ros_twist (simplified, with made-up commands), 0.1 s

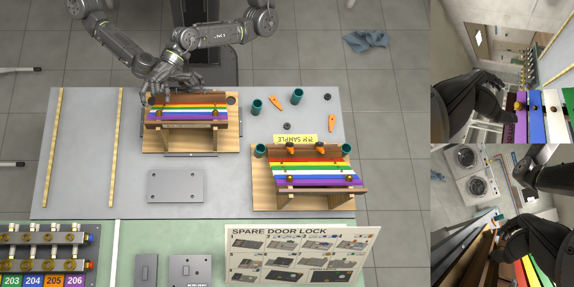R 418 16 75, 37 49 -79, -28 87 41, 31, tips 13 17 105, 20 61 105, 5 61 106, -8 34 56, -18 33 50. L 559 -90 254, 76 0 -65, -38 81 -44, 60, tips 13 -4 105, 20 -76 106, 6 -76 106, -9 -34 56, -18 -33 49. Base. Camera 1049 78 1246, -34 1 -94, 1 100 0

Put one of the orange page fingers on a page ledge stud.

right_twist: {linear: {x: -0.046, y: -0.053, z: 0.080}, angular: {x: 0.00, y: 0.14, z: -0.09}}
right_gripper: {position: 0.043}
right_thumb: {thumb_x: 0.000, thumb_y: 0.000, thumb_z: 0.000}
right_index: {index_x: 0.000, index_y: 0.000, index_z: 0.000}
right_middle: {middle_x: 0.000, middle_y: 0.000, middle_z: 0.000}
right_ring: {ring_x: 0.000, ring_y: 0.000, ring_z: 0.000}
right_little: {little_x: 0.000, little_y: 0.000, little_z: 0.000}
left_twist: {linear: {x: -0.063, y: 0.224, z: -0.020}, angular: {x: -0.22, y: 0.28, z: 0.09}}
left_gripper: {position: 0.081}
left_thumb: {thumb_x: 0.000, thumb_y: 0.000, thumb_z: 0.000}
left_index: {index_x: 0.000, index_y: -0.030, index_z: -0.009}
left_middle: {middle_x: 0.000, middle_y: 0.000, middle_z: 0.000}
left_ring: {ring_x: 0.000, ring_y: 0.000, ring_z: 0.000}
left_little: {little_x: 0.000, little_y: 0.000, little_z: 0.000}
cmd_vel: {linear: {x: 0.000, y: 0.000}, angular: {z: 0.00}}
